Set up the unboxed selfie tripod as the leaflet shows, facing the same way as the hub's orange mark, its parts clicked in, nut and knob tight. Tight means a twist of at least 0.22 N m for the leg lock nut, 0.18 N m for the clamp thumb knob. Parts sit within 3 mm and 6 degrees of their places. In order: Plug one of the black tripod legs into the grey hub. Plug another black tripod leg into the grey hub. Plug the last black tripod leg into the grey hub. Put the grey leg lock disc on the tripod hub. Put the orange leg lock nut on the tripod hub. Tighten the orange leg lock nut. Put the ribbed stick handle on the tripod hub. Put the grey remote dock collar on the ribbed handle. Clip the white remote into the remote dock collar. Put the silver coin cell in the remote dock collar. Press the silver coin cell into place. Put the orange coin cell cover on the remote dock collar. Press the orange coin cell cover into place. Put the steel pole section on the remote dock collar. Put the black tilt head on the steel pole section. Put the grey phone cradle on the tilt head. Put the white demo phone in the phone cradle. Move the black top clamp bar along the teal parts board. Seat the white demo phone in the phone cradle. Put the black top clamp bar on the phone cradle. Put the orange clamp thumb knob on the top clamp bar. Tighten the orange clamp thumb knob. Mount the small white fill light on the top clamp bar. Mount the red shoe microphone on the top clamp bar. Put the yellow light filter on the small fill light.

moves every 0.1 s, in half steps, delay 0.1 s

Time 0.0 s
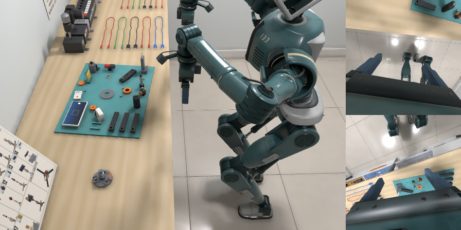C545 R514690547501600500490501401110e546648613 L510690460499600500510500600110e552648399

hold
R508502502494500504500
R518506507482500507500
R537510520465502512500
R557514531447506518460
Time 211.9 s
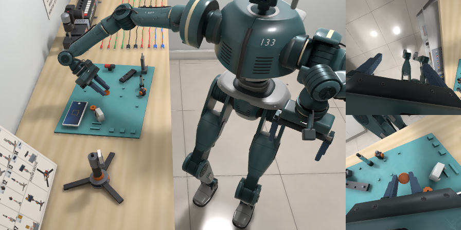C545 R425742516569570480472499404029e451670548 L576668379500600499415500553110e650626389

R500512500
R500506500
hold
hold
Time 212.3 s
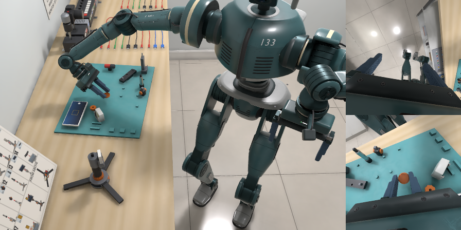C545 R424745517569570481473500404029e451674546 L576668379500600499415500553110e650626389

hold
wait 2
R500510500502500504500
R502518500503500512500
R502522500509500528500
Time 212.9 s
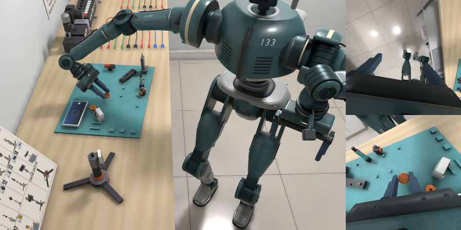C545 R424747517567572482473500404029e451674546 L576668379500600499415500553110e650626389

R500518500512500543500
R500512498514500555500
R502508500517500561500
R500506502519502565500
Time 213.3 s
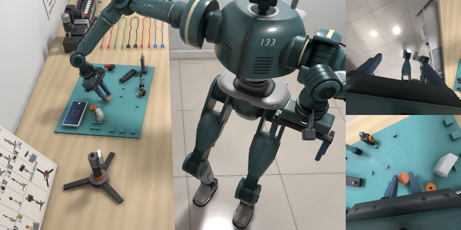C545 R425750517540591490474501404029e451655552 L576668379500600499415501553110e650626389

R498504502517500565500
R498502500512500553500
R498500498508500536500
R496500498507500528500e490466446
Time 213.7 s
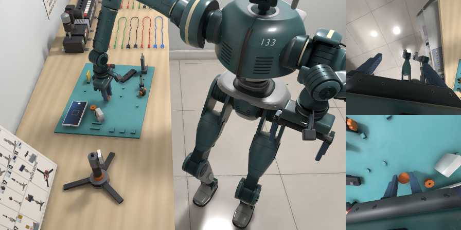C545 R425751517500600501473501404029e450632544 L576668379500600499415501553110e650626389

R498500498507500524500
R502502498507500522500e495488474
R502502500507500526500
R496502500508500536500
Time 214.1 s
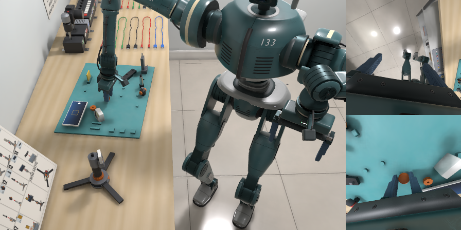C545 R425751517482598507474502404029e449626533 L576668379500600499415501553110e650626389

R494502498510500543500e511560577
R494502496512500547500
R494502496514500551500
R494500498514500553500
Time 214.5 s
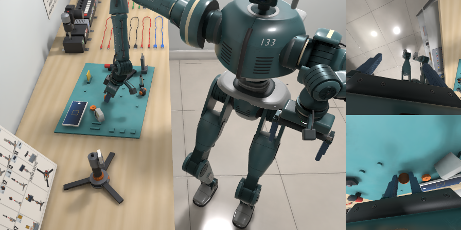C545 R425752517454588514473501404029e450637546 L576668379500600499415500553110e650626389

R496498498510500543500
R500498500507500526500
R500500502503500512500
hold
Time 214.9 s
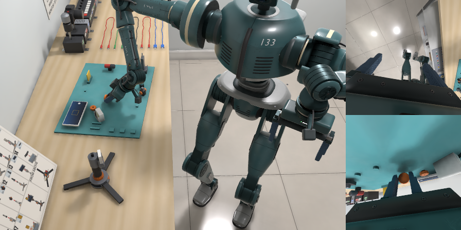C545 R424752517433572519473500404029e451653551 L576668379500600499415500553110e650626389

hold
hold
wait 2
R498504500
R498508500
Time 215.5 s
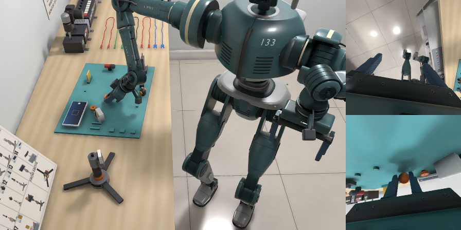C545 R424752517433571519473500404029e451655552 L576668379500600499415500553110e650626389

R500508500
R502508500
R502508500
R500510500
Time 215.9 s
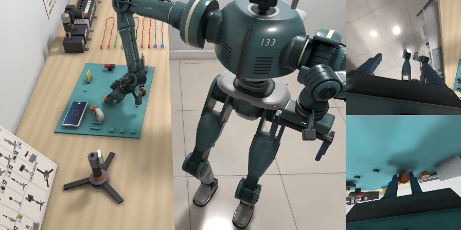C545 R424754517432571519473500404029e451656552 L576668379500600499415500553110e650626389

R500500500
hold
hold
hold
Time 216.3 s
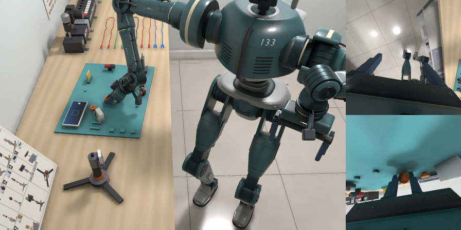C545 R424754517432571519473500404029e451656552 L576668379500600499415500553110e650626389

hold
hold
R500500500500500500513
hold
hold
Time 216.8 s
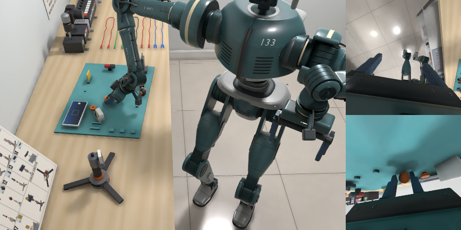C545 R424754517432571519473500404042e451656552 L576668379500600499415500553110e650626389

hold
R500500500500500498500
R498500500497500488500
R498500500493500476500
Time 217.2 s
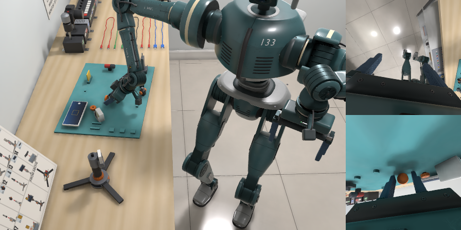C545 R424754517434572519473500404042e451656552 L576668379500600499415500553110e650626389

R498500502490500455500
R500500504487500443500
R500496500486500453500e498420464
R500496500489500467500
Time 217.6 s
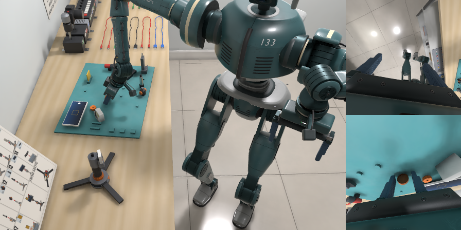C545 R424754517460591512473501404042e450640548 L576668379500600499415501553110e650626389

R500500500491500472500
R500500502491500474500
R500500502493500474500
R500498500493502474500e493486470
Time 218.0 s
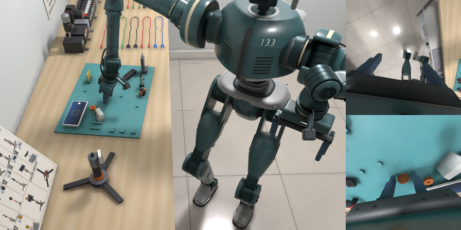C545 R424753517479598506473500404042e449632541 L576668379500600499415501553110e650626389

R498498500493502474500e502504510
R498500500491500472500
R504502498491500470500
R504502498491500470500
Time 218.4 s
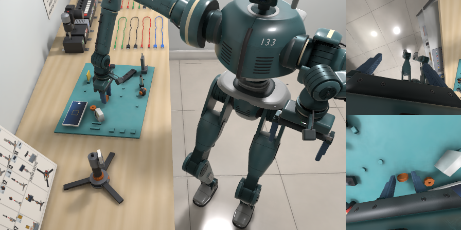C545 R423753517498600501473501404042e450632542 L576668379500600499415500553110e650626389

R502500498491498468500
R500502500488498455500
R496502500483500443500
R496502500481500441500
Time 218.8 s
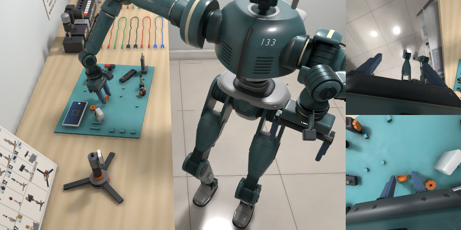C545 R423753517527596493473501404042e451643549 L576668379500600499415500553110e650626389

R498502502484500447500
R498504504488500453500
R500504502492500460500
R500504500493500470500
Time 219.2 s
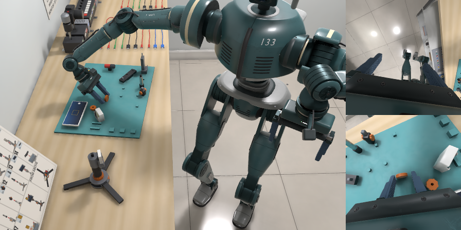C545 R422753517560578482473499404042e452673549 L576668379500600499415500553110e650626389

R500502500497498482500
R502500500500498494460
R500500502502500500460
R498502502502500500462
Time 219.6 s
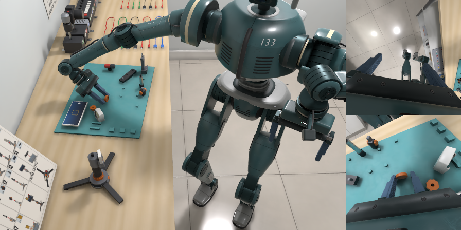C545 R422754517569570480473500404030e452684538 L576668379500600499415500553110e650626389

hold
R500502500
hold
hold
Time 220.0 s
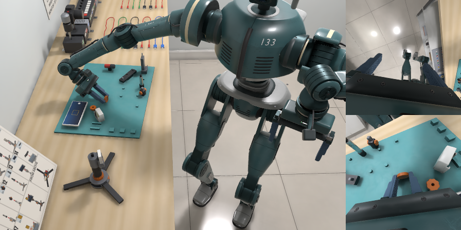C545 R422754517569570481473500404029e451684537 L576668379500600499415500553110e650626389

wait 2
R498498502504500508500
R498494502505500518500
R498492504509500530500
R498490500510500541500e495378560
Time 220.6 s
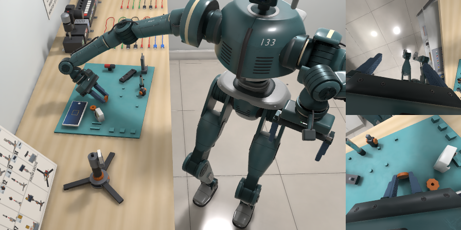C545 R422753518564574483473501404029e452680543 L576668379500600499415500553110e650626389

R498490498514500551500
R500494500515502557500
R500496502517500563500
R496496506519500567500
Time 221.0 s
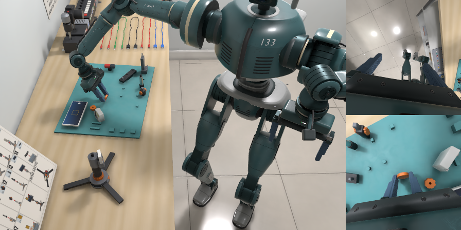C545 R421752517535593491473501404029e451651551 L576668379500600499415501553110e650626389

R496494504515500559500e496404446
R500496496508500538500
R498496496505500526500
R496498500505500520500
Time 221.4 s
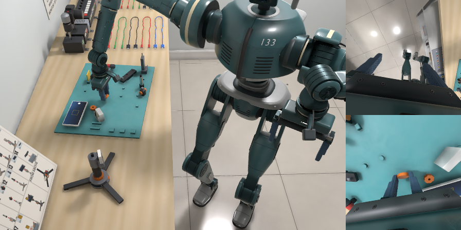C545 R421751518495600502473501404029e450630541 L576668379500600499415501553110e650626389

R498498500505500520500e491478440
R502500500505500518500
R502498498505500520500e503506518
R500498500509502530500
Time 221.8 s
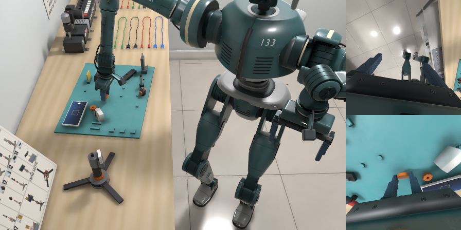C545 R422751518481598506474501404029e448626531 L576668379500600499415501553110e650626389

R498498500512500543500e512556591
R496498494512500549500
R496500492512500553500
R498504496514500551500
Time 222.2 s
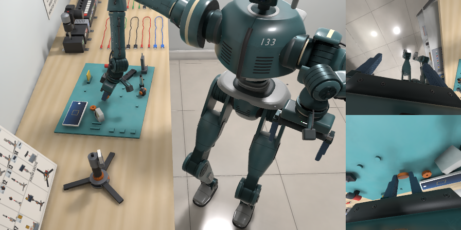C545 R422750518456589513473501404029e450635545 L576668379500600499415500553110e650626389

R498508498510498539500
R500510500507500522500
R500506502504500510500
hold
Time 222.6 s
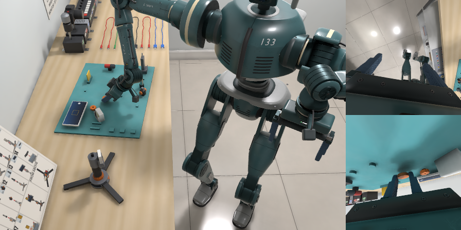C545 R422752517434572519473500404029e451652551 L576668379500600499415500553110e650626389

R500500502
hold
hold
R500504500
R500508500
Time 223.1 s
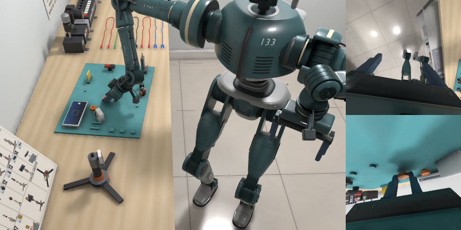C545 R422752517433571519473501404029e451653551 L576668379500600499415500553110e650626389

R500508500
R500508500
R500508500
R500508500
